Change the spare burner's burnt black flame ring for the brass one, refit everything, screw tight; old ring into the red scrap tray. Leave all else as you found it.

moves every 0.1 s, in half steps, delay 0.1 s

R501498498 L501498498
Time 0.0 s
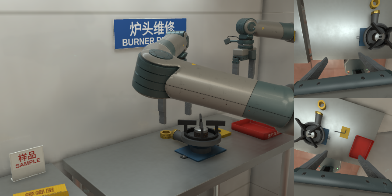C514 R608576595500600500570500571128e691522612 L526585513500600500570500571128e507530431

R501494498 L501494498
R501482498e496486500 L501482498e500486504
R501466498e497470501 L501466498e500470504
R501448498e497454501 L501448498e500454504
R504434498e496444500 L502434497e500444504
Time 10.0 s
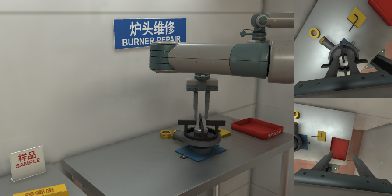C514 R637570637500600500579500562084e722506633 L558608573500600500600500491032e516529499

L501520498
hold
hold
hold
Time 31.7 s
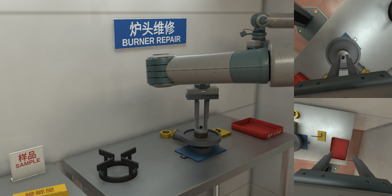C514 R637570637500600500579500562084e722506633 L557612564500600500400500508024e513538492

L501498498500652500500
L501498498500652500500
L501498498501652498500
L501498498501650498500e501490503
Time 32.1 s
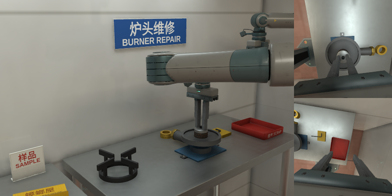C514 R637570637500600500579500562084e722506633 L557612564500600500447500585024e513536492

L501498498500650500500
L499498497500650500500
L501498498500652500500
L501498498500652500500
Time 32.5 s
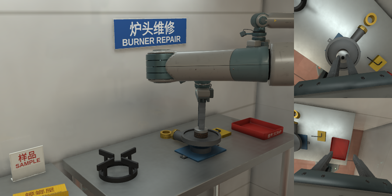C514 R637570637500600500579500562084e722506633 L557612564500600500517500599024e513535492

L501498498500650500500e501492503
L501498498500650500500
L501498498500650500500
L499498497500652500500
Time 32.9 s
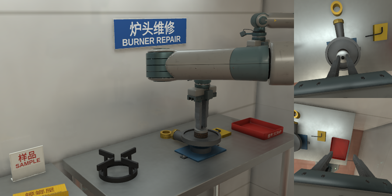C514 R637570637500600500579500562084e722506633 L557612564500600500584500554024e513533492

L499498497500644500500e501492503
L499498497500606500500
hold
hold
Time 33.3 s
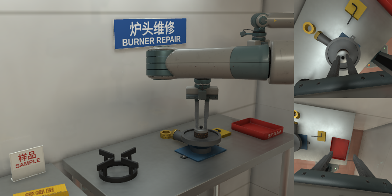C514 R637570637500600500579500562084e722506633 L557612564500600500597500475024e513532492

hold
hold
hold
L501498498500478500476
